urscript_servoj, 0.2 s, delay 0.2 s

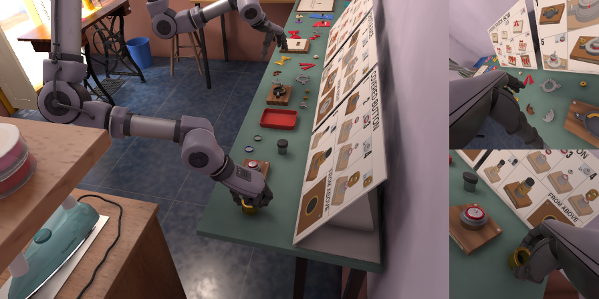R joints -18 31 94 28 -38 4, 374 -454 33, 0 0 -100, 100 -1 0, 37, tips 15 19 124, 23 70 125, 5 72 125, -11 40 61, -27 37 56. L joints 3 -2 106 155 80 -142, 487 213 133, 0 0 -100, -77 -64 0, 96, tips 15 12 123, 26 -105 124, 5 -106 125, -16 -106 122, -40 -102 103. Torso joints 644. Base. Camera 390 -1017 696, -9 76 -65, 99 3 -10
servoj([-0.3224, 0.5432, 1.6373, 0.4927, -0.6607, 0.0647]) # right
rq_move(158) # right
set_thumb([0.015, 0.019, 0.124]) # right
set_index([0.023, 0.070, 0.125]) # right
set_middle([0.005, 0.072, 0.125]) # right
set_ring([-0.011, 0.040, 0.061]) # right
set_little([-0.027, 0.037, 0.056]) # right
servoj([0.0518, -0.0321, 1.8527, 2.7059, 1.3952, -2.4860]) # left
rq_move(0) # left
set_thumb([0.015, 0.012, 0.123]) # left
set_index([0.026, -0.105, 0.124]) # left
set_middle([0.005, -0.106, 0.125]) # left
set_ring([-0.016, -0.106, 0.122]) # left
set_little([-0.040, -0.102, 0.103]) # left
set_torso([0.644])
set_base([0.000, 0.000, 0.0000])

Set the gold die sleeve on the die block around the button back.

servoj([-0.3587, 0.5103, 1.7780, 0.2278, -0.7863, 0.4260]) # right
rq_move(197) # right
set_thumb([0.016, 0.035, 0.121]) # right
set_index([0.022, 0.062, 0.123]) # right
set_middle([0.005, 0.064, 0.123]) # right
set_ring([-0.011, 0.041, 0.057]) # right
set_little([-0.027, 0.038, 0.053]) # right
servoj([0.0527, -0.0315, 1.8522, 2.7064, 1.3953, -2.4859]) # left
set_base([0.000, 0.000, -0.0004])
